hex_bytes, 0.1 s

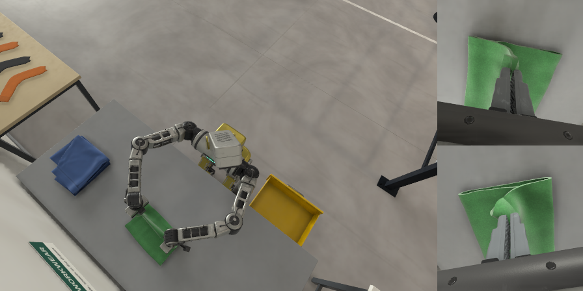R -355 1313 199, -11 99 -13, 64 17 75, 4. L -167 1315 36, -11 99 -12, -64 -16 -75, 3. Base. Camera 2217, 5 91 42, 100 -6 0

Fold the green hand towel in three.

7FD79E8638368017FDFFF8098618627C37FB800FFF800800800
